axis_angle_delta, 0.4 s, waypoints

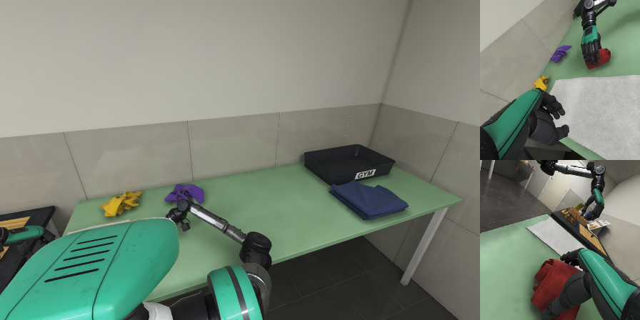R 546 -11 32, -2 25 -97, -8 97 25, 96, tips 15 -12 123, 21 106 124, 4 106 125, -12 107 122, -28 104 102. L 537 326 149, 6 -6 -100, -71 70 -9, 19, tips 15 -30 124, 21 -64 125, 4 -64 126, -13 -64 121, -28 -66 109. Base. Camera -192 -113 774, 84 -31 -45, -34 -94 1

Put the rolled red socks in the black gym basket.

right position: 0.0 0.0 -0.1; rotation: -0.72 0.13 -0.68 0.7; gripper: 7.6; thumb: 0.0 1.5 0.1; index: 0.0 -1.5 0.1; middle: 0.0 -1.4 0.0; ring: 0.0 -1.4 0.0; little: 0.1 -0.9 0.4
left position: 0.0 0.0 0.0; thumb: 0.0 0.0 0.0; index: 0.0 0.0 0.0; middle: 0.0 0.0 0.0
base: 0.0 0.0 0.0
